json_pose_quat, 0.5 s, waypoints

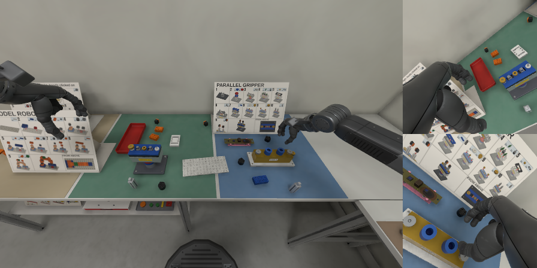R 524 -379 995, 0 0 -100, 100 6 0, 36, tips 15 22 124, 24 72 126, 6 72 125, -10 40 67, -21 39 60. L 372 360 1214, 0 0 -100, -100 1 0, 76, tips 15 -1 124, 24 -92 125, 7 -93 125, -10 -40 66, -21 -39 60. Base. Head 0 45. Camera 73 0 1471, 71 0 -71, 0 -100 0
{"right": {"position": [0.524, -0.379, 0.995], "rotation": [0.001, -0.686, -0.728, 0.002], "gripper": 0.036, "thumb": [0.015, 0.022, 0.124], "index": [0.024, 0.072, 0.126], "middle": [0.006, 0.072, 0.125], "ring": [-0.010, 0.040, 0.067], "little": [-0.021, 0.039, 0.060]}, "left": {"position": [0.372, 0.360, 1.214], "rotation": [0.000, 0.704, -0.710, 0.000], "gripper": 0.076, "thumb": [0.015, -0.001, 0.124], "index": [0.024, -0.092, 0.125], "middle": [0.007, -0.093, 0.125], "ring": [-0.010, -0.040, 0.066], "little": [-0.021, -0.039, 0.060]}, "base": [0.000, 0.000, 0.000], "head": [0.001, 0.784]}

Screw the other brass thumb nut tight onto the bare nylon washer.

{"right": {"position": [0.545, -0.488, 0.923], "rotation": [0.000, -0.686, -0.727, 0.001], "thumb": [0.015, 0.021, 0.125], "middle": [0.006, 0.072, 0.126], "ring": [-0.010, 0.041, 0.067]}, "left": {"thumb": [0.015, -0.001, 0.125]}, "head": [0.000, 0.784]}
